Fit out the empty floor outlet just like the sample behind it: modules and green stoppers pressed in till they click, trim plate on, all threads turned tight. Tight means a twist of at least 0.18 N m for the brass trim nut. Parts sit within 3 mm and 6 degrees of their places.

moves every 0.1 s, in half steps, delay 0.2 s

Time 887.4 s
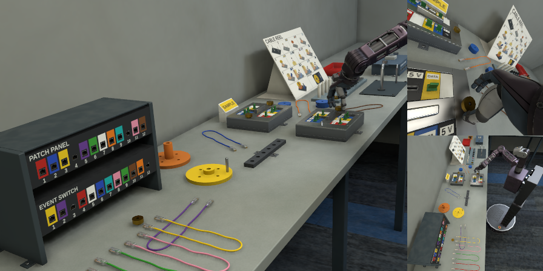C519 R610618659500600500469500595050t509505604i520567605m505568605r491534555l482533550e680547639

R492498527t503509500
R504498529t501511500
R517498527t498512500
R529500516t495512500
R538500503t491509500
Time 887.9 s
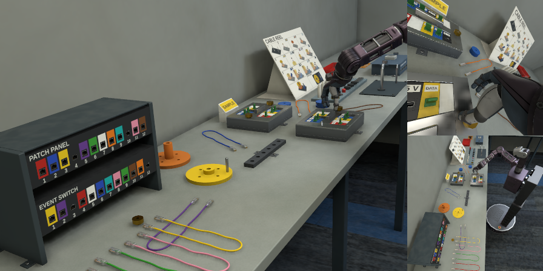C519 R606619663500600500469500595051t518504604i520567605m505568605r491534555l482533550e677548639

R536502488t489503500
R527502474t487496501
R509502466t490490501
R492500463t494488501
R479500473t499489500e480492497
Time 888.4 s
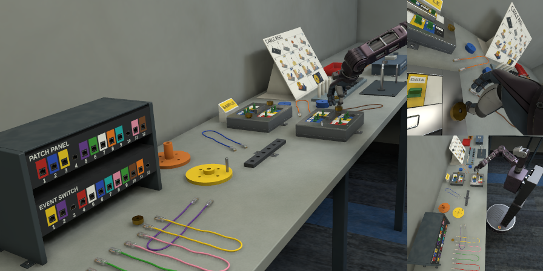C519 R613618664500600500470500595032t512523603i520567605m505568605r491534555l482533550e683548639

R471500484t503491500
R468500499t506493501
R469500510t509497501
R480498522t510502501
R490498528t509507501
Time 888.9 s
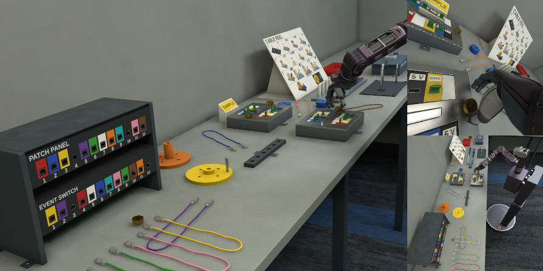C519 R609619659500600500469500595050t504505603i520567605m505568605r491534555l482533550e679548639

R499498523t506511501
Rt502513500
Rt498513500
Rt496510499
Rt495507499
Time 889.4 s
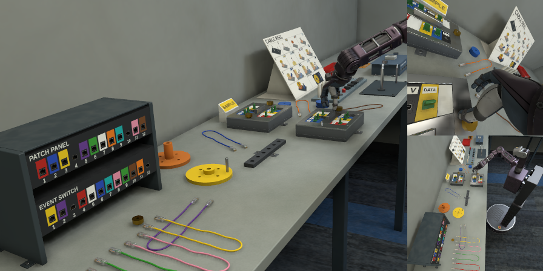C519 R606619663500600500469500595049t518506605i520567605m505568605r491534555l482533550e677549638

Rt494504499
R508500503t494501500
R516500510t494498500
R525500509t494496501
R532500501t493494501
